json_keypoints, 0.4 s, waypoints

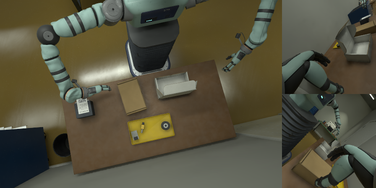R 388 -382 927, 0 31 -95, 0 95 31, 62, tips 12 2 104, 18 76 106, 3 76 105. L 392 361 928, 1 -31 -95, -79 58 -19, 66, tips 13 0 105, 17 -79 105, 3 -78 105. Base. Camera 602 -208 1975, -14 3 -99, 22 98 0
{"right": {"points": [387.4, -419.2, 1041.0, 387.8, -420.9, 914.3, 388.1, -343.4, 939.4], "thumb": [12.5, 1.8, 104.4], "index": [17.6, 76.0, 105.7], "middle": [2.9, 75.8, 105.4]}, "left": {"points": [391.6, 397.5, 1041.7, 358.5, 385.9, 919.2, 426.4, 335.5, 935.9], "thumb": [12.6, 0.3, 104.6], "index": [17.5, -78.6, 104.9], "middle": [3.3, -78.3, 105.2]}, "base": [0.0, 0.0, 0.000]}

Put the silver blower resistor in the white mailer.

{"right": {"points": [386.8, -419.6, 1041.1, 387.2, -421.2, 914.4, 387.5, -343.7, 939.6], "thumb": [12.6, 1.0, 104.3], "index": [17.6, 76.3, 105.7], "middle": [2.9, 75.4, 105.3]}, "left": {"points": [391.4, 397.3, 1041.6, 358.4, 385.6, 919.0, 426.2, 335.3, 935.9], "thumb": [12.6, 0.2, 104.6], "index": [17.4, -78.8, 104.9], "middle": [3.3, -78.5, 105.2]}, "base": [36.4, -78.3, -0.002]}
